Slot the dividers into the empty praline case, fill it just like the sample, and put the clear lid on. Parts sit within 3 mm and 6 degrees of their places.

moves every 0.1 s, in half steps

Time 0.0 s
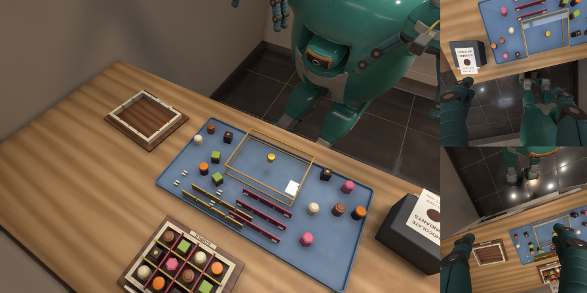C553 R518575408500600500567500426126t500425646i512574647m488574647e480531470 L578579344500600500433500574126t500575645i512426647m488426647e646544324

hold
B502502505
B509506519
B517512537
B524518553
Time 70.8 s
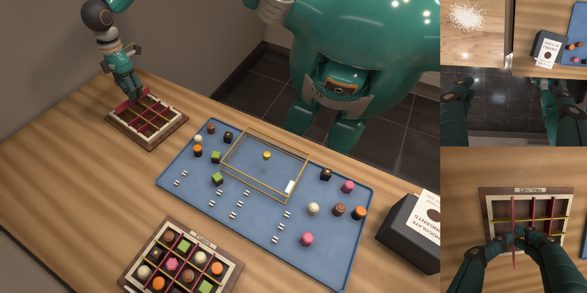C553 R429634402510599489580485442000t500492645i512507646m488506646e464561468 L649579298500600500414500552126t500575645i512426647m488426647e702555338

hold
hold
R503502496502500499500m500486493
R503504494504500500500
R502506492505500502500
R502506495505500502500
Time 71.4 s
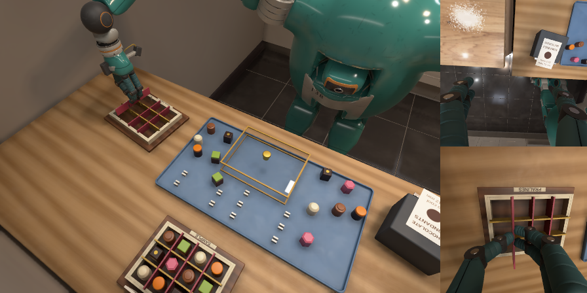C553 R429635401510599492580487442000t500492645i512507646m488506646e463562466 L649579298500600500414500552126t500575645i512426647m488426647e702555338

R503506496504500500500
R502508499
hold
hold
hold
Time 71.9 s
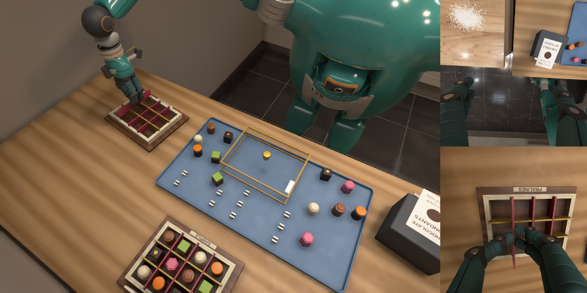C553 R429636401510599494580488442000t500492645i512507646m488506646e463562465 L649579298500600500414500552126t500575645i512426647m488426647e702555338

R500500500501500502500
R500500500500500504500
R500502500
R500506500
R500510500
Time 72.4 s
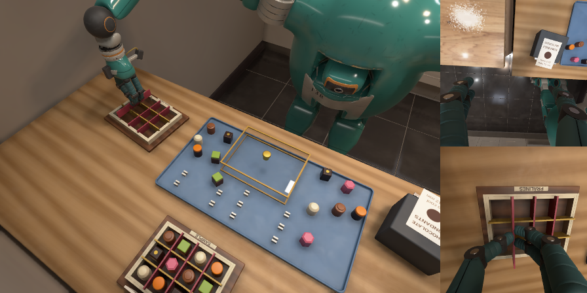C553 R429637401508599494581490442000t500492645i512507646m488507646e463562465 L649579298500600500414500552126t500575645i512426647m488426647e702555338

R500512500
R500514500
R500498500
hold
hold
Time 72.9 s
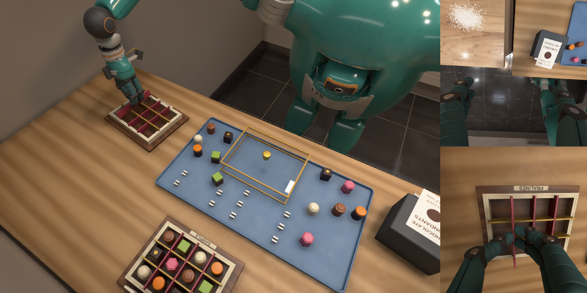C553 R429637400508599494581490442000t500492645i512507646m488507646e463562465 L649579298500600500414500552126t500575645i512426647m488426647e702555338

R501502502
hold
hold
R500498500
R500494500
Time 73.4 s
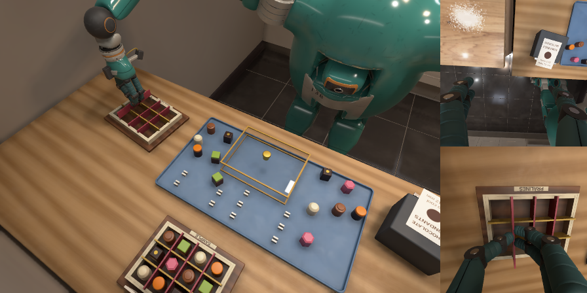C553 R429637401508599494581490442000t500492645i512507646m488507646e463562465 L649579298500600500414500552126t500575645i512426647m488426647e702555338

R500492500
R500494500
hold
hold
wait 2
R500500500499502503500
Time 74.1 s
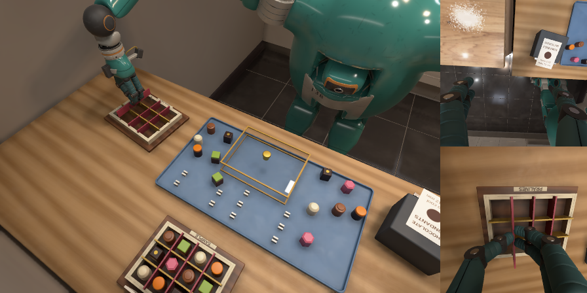C553 R429636401508599494581490442000t500492645i512507646m488507646e463562466 L649579298500600500414500552126t500575645i512426647m488426647e702555338

hold
R500500500499502503500
R500504500498502501500
R500508500i500485492
R501510502
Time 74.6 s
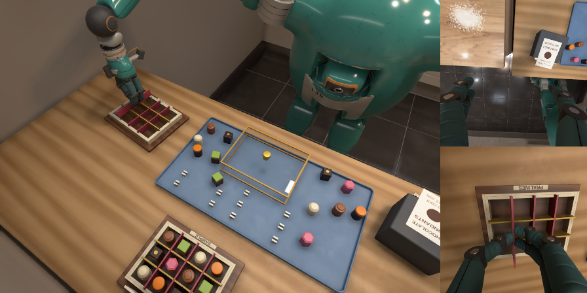C553 R429637401506600492580490440000t500492645i512507646m488507646e463562466 L649579298500600500414500552126t500575645i512426647m488426647e702555338

R500512500
R500512500
R500512500
R500512500
R500512500
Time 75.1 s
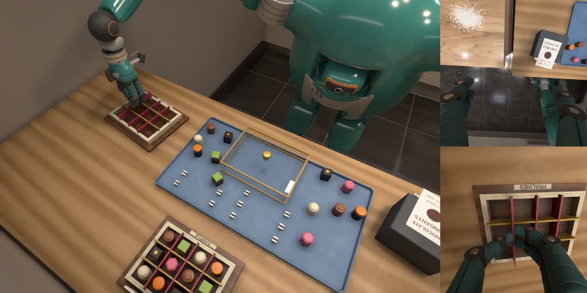C553 R429640401506599492580490440000t500492645i512507646m488507646e463562466 L649579298500600500414500552126t500575645i512426647m488426647e702555338

R500500500
hold
hold
hold
hold
hold
